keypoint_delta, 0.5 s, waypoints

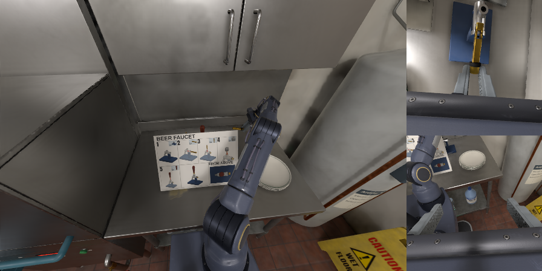R 325 282 -223, 8 56 82, 100 0 -10, 110. L 264 561 687, -47 88 11, -11 -18 98, 15. Base. Head 84 42. Camera 706, 0 67 74, 100 0 0

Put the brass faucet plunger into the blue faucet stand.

R500500500500500500500500500 L483529509545519491543514520 B500500500
